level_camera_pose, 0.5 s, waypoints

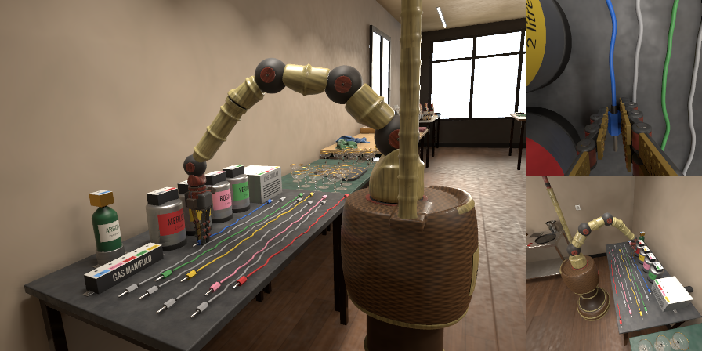R -261 484 1220, -1 100 0, 88 1 -48, 16. Base. Camera 1265, -1 21 98, 100 6 0
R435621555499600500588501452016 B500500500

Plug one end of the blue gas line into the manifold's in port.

R435598540489596527595519474000
